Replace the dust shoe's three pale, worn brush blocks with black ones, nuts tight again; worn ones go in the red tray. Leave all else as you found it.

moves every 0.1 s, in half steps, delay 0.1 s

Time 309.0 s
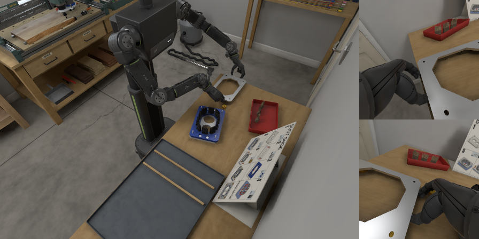C551 R549747498525591533573504432049t507509604i516572605m505570605r492534554l482533549e458699456 L585747548477591466413496548049t508490604i517427605m505430605r492466554l482467549e519676613

R500472508 L492474494
R500466506 L492468492
R500458506 L492460492
R500450506 L492452492
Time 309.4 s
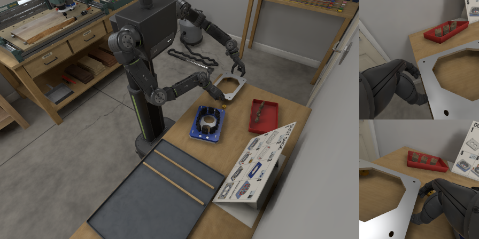C551 R549743498525591533573504432049t508509604i516572605m505570605r492534554l482533549e458699455 L585743548477591466413496548049t508490604i517427605m505430605r492466554l482467549e519673615

R500446506 L492448494
R500444508 L492446494
R500444508e516490492 L492446494
R500446508 L492448494
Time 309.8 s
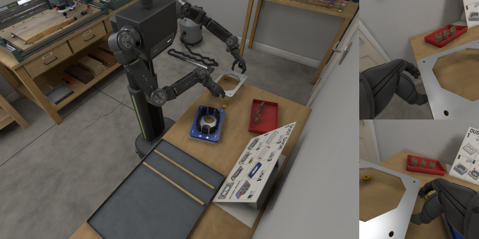C551 R549736498526591533573504432049t508509604i516572605m505570605r492534554l482533549e459698454 L585736548477591466413496548049t508490604i517427605m505430605r492466554l482467549e520668618

R500450506 L490452494
R500462506 L492464494
hold
hold
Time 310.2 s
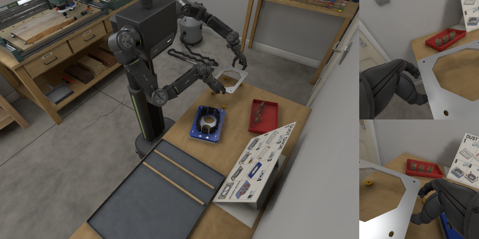C551 R549730498525591533573504432049t508509604i516572605m505570605r492534554l482533549e460697453 L585729548477591466413496548049t508490604i517427605m505430605r492466554l482467549e520665619

L492494494
hold
hold
R496496492502496498500 L484496480500500500500
R490496474502494498500 L473496466500498500500
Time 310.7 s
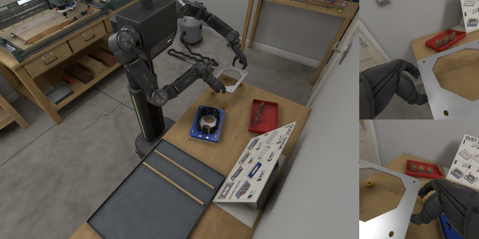C551 R549729498525591533573504432049t508509604i516572605m505570605r492534554l482533549e460697452 L585729548477591466413496548049t508490604i517427605m505430605r492466554l482467549e520665620

R481496452502492498500 L461496449498496500500
R473494437502490498500 L451496435498494500500
R469496427500490498500e463488433 L445498425498492502500
R469496423500488498500 L442496421498492500500
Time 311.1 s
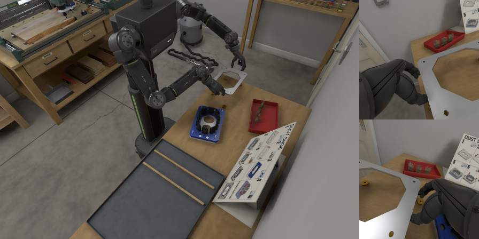C551 R546729490525591534575504434049t508509604i516572605m505570605r492534554l482533549e455696444 L581729541478591465411496546049t508490604i517427605m505430605r492466554l482467549e518669618

R469496423500488500500 L442496419498492500500
R469496423502488500500 L442496419498492500500
R469496423502488500500 L442496419498490500500
R468494421502488498500 L440496419498490500500
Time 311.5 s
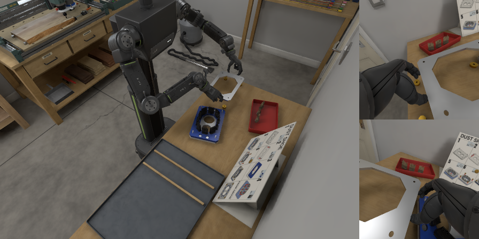C551 R541729477522591535579504438049t508509604i516572605m505570605r492534554l482533549e448694434 L573729530480591464409496541049t508490604i517427605m505430605r492466554l482467549e514678613

R466494421502488498500e453468435 L440496419498492500500
R466496421500488498500e455464437 L440496419498492500500
R466496421500488498500 L440496419498492500500
R469496423500488498500 L442496419498492500500
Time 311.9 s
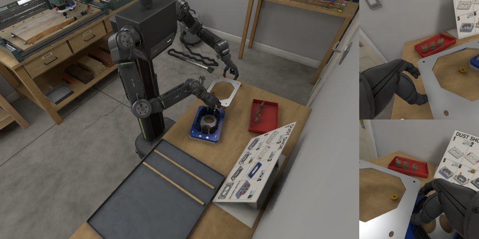C551 R536729464521591536582504443049t508509604i516572605m505570605r492534554l482533549e440689424 L565729519482591463407496536049t508490604i517427605m505430605r492466554l482467549e508688605

R469496423502488498500 L442496417498492500500
R469496423502488500500 L442496417498492500500
R469496423502488500500 L440496417498492500500
R469496423502488500500 L440496419498492500500
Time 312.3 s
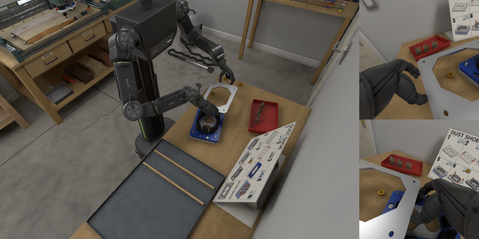C551 R532729451519591537585504447049t508510604i516572605m505570605r492534554l482533549e433683416 L558729507484591462405496531049t508490604i517427605m505430605r492466554l482467549e503697595

R469496423502488498500 L442496419498492500500
R469496425502488498500 L442496419498492500500
R469496425500488498500e467448463 L442496419498492500500
R469494425500488498500 L442496419498492502500
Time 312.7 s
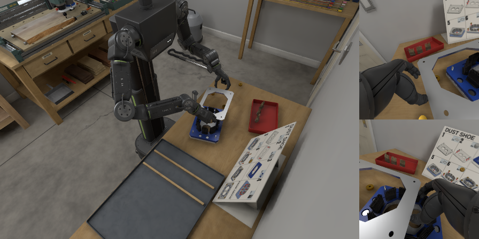C551 R527729438517591538588504452049t508510604i516572605m505570605r492534554l482533549e426676410 L550729496486591461404497526049t508490604i517427605m505430605r492466554l482467549e497703584

R469494425500488500500 L442498417498492502500
R471496427502488500500 L442498419498492500500e479520426
R473498431502490500500 L447498425498492500500e493514438
R477502440500490498500 L453502433498492500500e497510448
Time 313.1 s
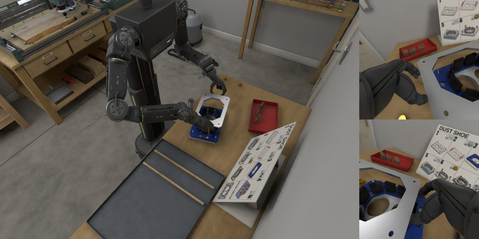C551 R522729425514591539590504457049t508510604i516572605m505570605r492534554l482533549e422668406 L542729484488591461402496521049t507490604i517427605m505430605r492466554l482467549e493706573

R483508462 L465510453
R490516482 L477518470
R496514498
hold
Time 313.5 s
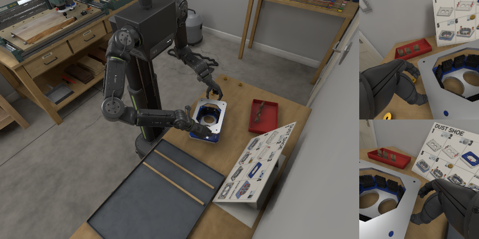C551 R519731418514591539591504459049t508510604i516572605m505570605r492534554l482533549e421666405 L537731477490591460402496518049t507490604i517427605m505430605r492466554l482467549e492707568

hold
L496500496
hold
hold
R502498514 L496500500
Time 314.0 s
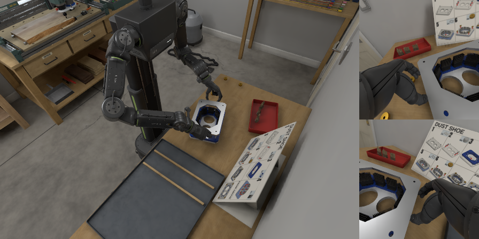C551 R519732417514591539591504459049t508510604i516572605m505570605r492534554l482533549e421666405 L537732476490591460402496518049t507490604i517427605m505430605r492466554l482467549e492707568

R502500516 L498500502
R502506516 L498506502e510498506
R502512514 L498512500e516498508
R502518512 L496518498e516498506
R502520512 L496520498
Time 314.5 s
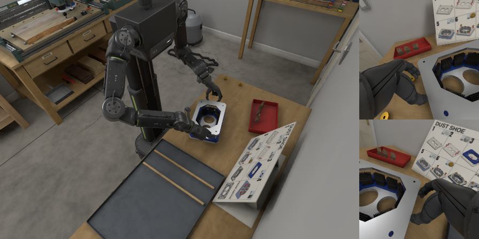C551 R519733418514591539591504459049t508509604i516572605m505570605r492534554l482533549e421667405 L537733477490591460402496518049t507490604i517427605m505430605r492466554l482467549e494707570

R502520512 L496522498
R502520512 L496522498
R502520512 L496522496
R502520512 L496520496
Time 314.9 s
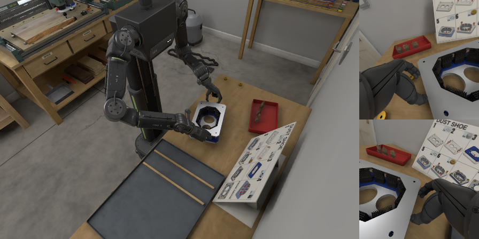C551 R519737418514591539591504460049t508509604i516572605m505570605r492534554l482533549e422668406 L537737477489591460402496518049t507490604i517427605m505430605r492466554l482467549e494706571

L496514496
R502506512
hold
hold
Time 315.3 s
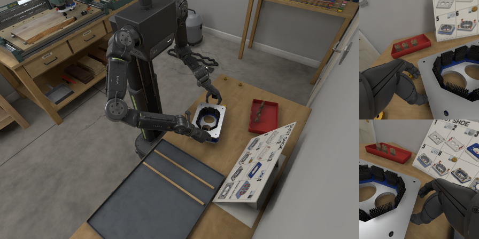C551 R519739418514591539591504460049t508509604i516572605m505570605r492534554l482533549e423669407 L537739477489591460402496518049t507490604i517427605m505430605r492466554l482467549e493706571

hold
R502500512 L498500496
R502502512502500500500 L498502496
R502504512 L498504496
R502506512 L498504496
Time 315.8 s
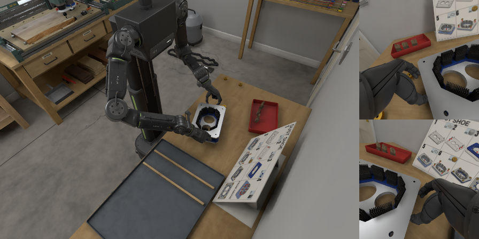C551 R519740418514591539591504459049t508509604i516572605m505570605r492534554l482533549e423670407 L537740477489591460402496518049t507490604i517427605m505430605r492466554l482467549e493706571

R502506512 L496506496498502500500
R500506512 L496506496
hold
hold
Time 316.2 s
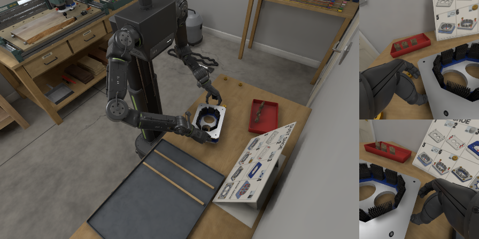C551 R519741418514591539591504459049t507510604i516572605m505570605r492534554l482533549e423670407 L538741477489591460402496518049t507490604i517427605m505430605r492466554l482467549e493706571

hold
R502498512
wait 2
R502504512 L496504498
R502510512 L496510498
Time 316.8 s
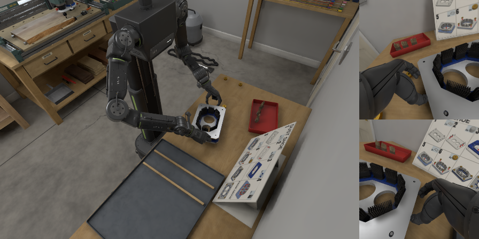C551 R519742418514591539591504459049t507510604i516572605m505570605r492534554l482533549e423670407 L537741477489591460402496518049t507490604i517427605m505430605r492466554l482467549e493706571

R502516512 L496516496
R502516512 L498516496
R502512512 L498512496
hold
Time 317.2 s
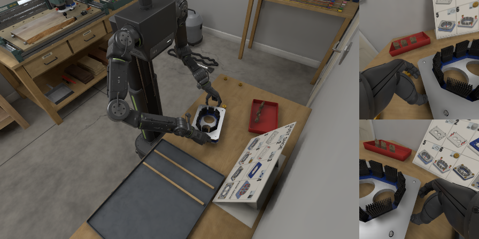C551 R519744418514591539591504459049t507509604i516572605m505570605r492534554l482533549e424672408 L538744477489591460402496518049t507490604i517427605m505430605r492466554l482467549e493706571

hold
L496500496
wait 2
R498500502 L498500506
R496500494 L502498514
R494498486 L504496522
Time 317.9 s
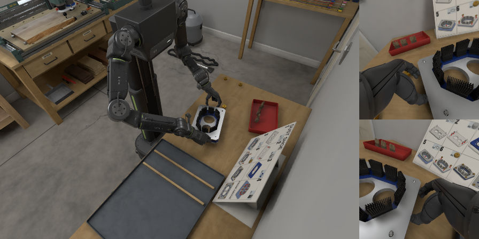C551 R519744418513591540591504459049t508509604i517572605m505570605r492534554l482533549e424671408 L537745477489591460402496518049t509490604i518427605m505430605r492466554l482467549e493706571

R492492480 L506490526
R492472482 L506474524
R494452488t500499500m500501500r500500501l500500501 L504456518t500501500i500501500m500499500r500500501l501500501
R496438492 L502440512
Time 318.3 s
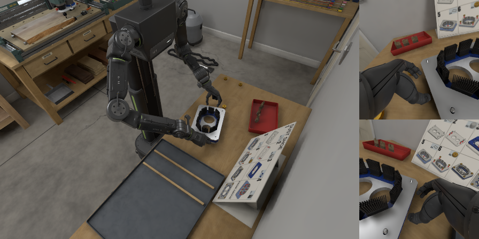C551 R518743415514591540591504460049t513509604i519570606m505570605r492534554l482533549e423669406 L538742481489591460402496518049t513491604i520429605m505430605r492466554l482467549e493706574

R496438496 L500438508l500500501
R498452498 L500452506e514498502
R498472502
hold
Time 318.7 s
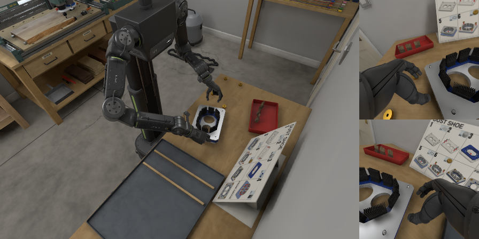C551 R518734414514591540591504459050t513508604i519570606m505571605r492534555l482533550e421665405 L539734482489591460402496518049t513491604i520429605m505429605r492466555l482467550e495705575

hold
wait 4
R500496504 L500500504
hold
hold
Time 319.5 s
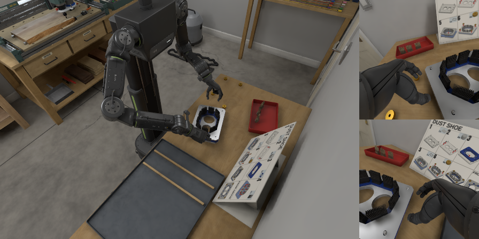C551 R518733414514591540591504460050t513508604i519570606m505571605r492534555l482533550e421665405 L539733482489591460402496518050t513491604i520429605m505429605r492466555l482467550e495705575

R500498504 L500500504
hold
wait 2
R504480510 L508500510502506500500t500497500i500502500m500503500
R512460524t500503500i500498500m500497500 L520502520504512498500t500495500i500505500m500505500
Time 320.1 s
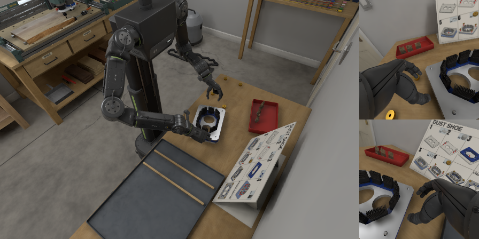C551 R518733415514591540591504460050t513508604i519570606m505571605r492534555l482533550e421665405 L539734482489591460402496519049t513491604i520430605m505430605r492466555l482467550e496705575

R527438547496496500500t500505500i500496500m500495500 L537504535508520498500t500495500m500505500
R541430573492494502500t500505500i500496500m500495500e532496495 L553508551512528496500t500499500i500501500m500501500
R558444601484488504500t500501500i501500500m500499500 L569510567516536494500t500494500i500502500m500503500
R572464623476482506500t500506500i500497500m500497500 L584512578518544492500t500499500i500502500m500502500
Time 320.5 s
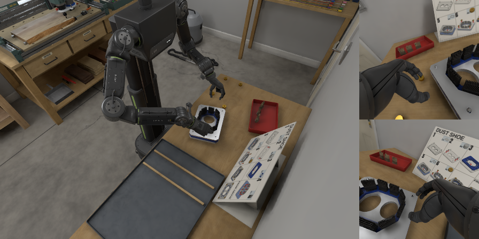C551 R523724423512592537592504462041t513512604i520567606m505566605r492534555l482533550e424665404 L546735488486593467405497531040t513486604i520434605m505434605r492466555l482467550e505702582

R581482638472478507500t500501500m500498500 L594514586518550490500t500495500i500503500m500503500
R585490646470478507500t500504500m500497500 L598514590520552488500t500501500i500501500m500501500
R585494648468478505500t500499500i500499500m500499500e635538553 L600514594520554486500m500499500
R585494648468476505500 L598514594518554484500m500499500
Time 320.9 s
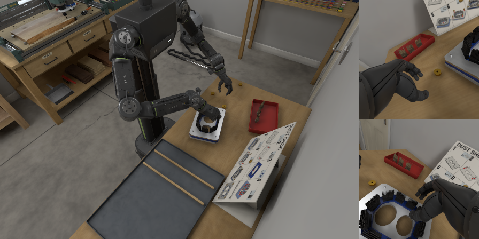C551 R536722444504597524596502472036t513515604i519564606m505563605r492534555l482533550e442672410 L560738502484597481417498556036t513485604i520436606m505436605r492466555l482467550e520691594

R583496648468476503500t500499500m500501500 L598514594516554482500
R581500646468476503500 L598514594516554482500
R577524639470478501500 L596514592514552480500
R568550627474482500500e608522602 L592512588512548480500
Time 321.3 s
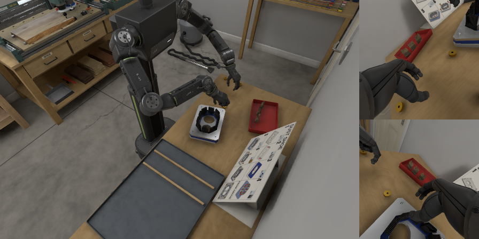C551 R549723466500600508599501485037t513514604i520564606m505564605r492534555l482533550e463675422 L575741517490599494437499577037t513485604i520436606m505436605r492466555l482467550e532676602

R552580599 L580510579510542482500
R535596569490494498500 L565508565508536484500
R521594542 L549504549506528488500
R510578524 L535502533504520490500
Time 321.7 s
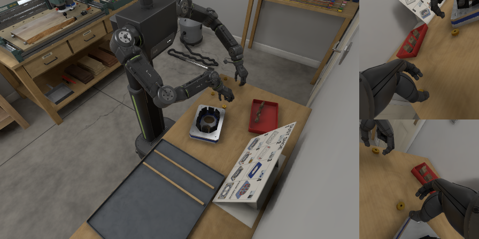C551 R556736479500600500599500489037t513514604i520564606m505564605r492534555l482533550e473680436 L587743528498600499454500589037t513485604i520436606m505436605r492466555l482467550e538668604

R504552512 L520500520502512494500
L508500510
hold
hold
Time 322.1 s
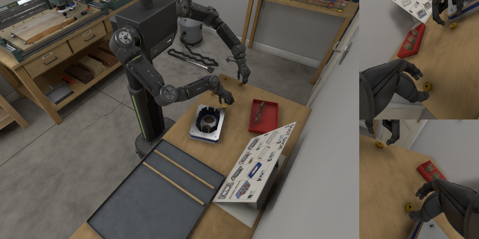C551 R557742481500600500599499490037t513514604i520564606m505564605r492534555l482533550e473682440 L590743531500600500459500591037t513485604i520436606m505436605r492466555l482467550e539667604

hold
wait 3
R496498498 L494498498
R496498496 L494498496
hold
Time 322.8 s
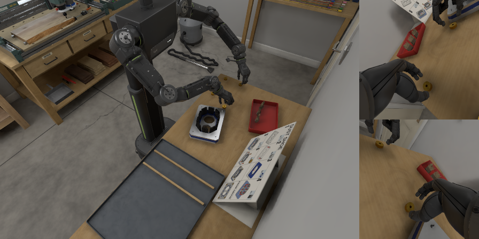C551 R557743481501600500599499490037t513514604i520564606m505564605r492534555l482533550e473683439 L590743530500600500459500591037t513485604i520436606m505436605r492466555l482467550e539667604

hold
hold
L496498500
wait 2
R496508500 L498508500
R494518502 L498516500
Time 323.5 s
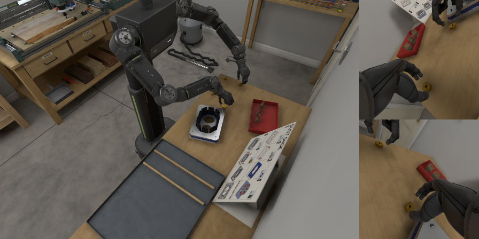C551 R557743480501600500599499490037t513514604i520564606m505564605r492534555l482533550e473683439 L590743530500600500459500591037t513485604i520436606m505436605r492466555l482467550e538668604

R494526502 L498524500
R494530502 L498526500
R494530502 L498528500
R494528502t500503500i500496500m500497500 L498526500t500497500i500503500m500503500
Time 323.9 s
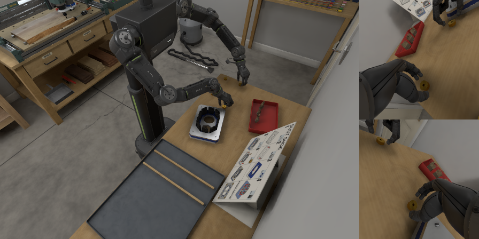C551 R557747481500600500599499490037t513514604i520564606m505564605r492534555l482533550e472684441 L590747530500600500459500591037t513485604i520436606m505436605r492466555l482467550e538670602

R496520502t500505500i500494500m500495500 L498520500t500495500i500506500m500505500
Rt500505500i500494500m500495500 Lm500505500
Rt500504500i500494500m500495500 Lt500496500i500506500m500505500
Rt500504500i500494500m500495500 Lt500496500i500506500m500505500
